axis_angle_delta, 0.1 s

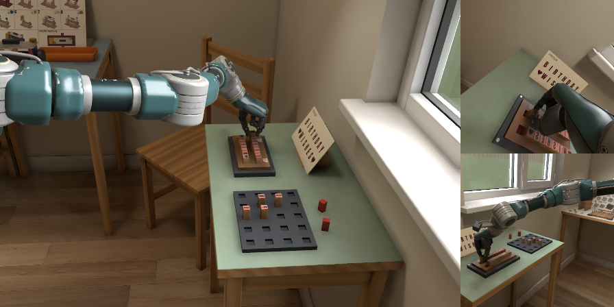R 736 -155 53, 2 0 -100, 76 -66 1, 4, tips 15 34 124, 16 60 125, 7 45 63, -10 42 56, -22 41 51. Base. Camera -125 -894 687, 61 59 -53, 71 -71 3

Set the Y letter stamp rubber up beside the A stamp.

position: -0.3 -0.3 -0.4; gripper: 0.1; thumb: 0.1 1.0 -0.3; index: 0.1 -0.9 -0.3; middle: 0.0 0.0 0.0; ring: 0.0 0.0 0.0; little: 0.0 0.0 0.0
base: 0.0 0.0 0.0
